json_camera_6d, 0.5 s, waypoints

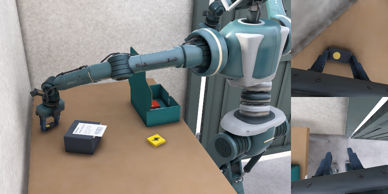R 307 -286 1690, -20 69 70, 85 -24 48, 41. L -410 121 1353, -21 78 58, 61 -36 70, 57. Base. Camera 756, 1 -89 -47
{"right": {"position": [0.307, -0.286, 1.690], "rotation": [-0.497, -0.682, 0.537, 0.846, -0.241, 0.476], "gripper": 0.041}, "left": {"position": [-0.410, 0.121, 1.353], "rotation": [-0.765, -0.503, 0.403, 0.610, -0.362, 0.705], "gripper": 0.057}, "base": [0.000, 0.000, 0.000]}

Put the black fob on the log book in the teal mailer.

{"right": {"position": [0.307, -0.286, 1.690], "rotation": [-0.497, -0.682, 0.537, 0.846, -0.241, 0.476], "gripper": 0.041}, "left": {"position": [-0.395, 0.043, 1.337], "rotation": [-0.781, -0.493, 0.383, 0.586, -0.369, 0.721], "gripper": 0.054}, "base": [0.000, 0.000, 0.000]}
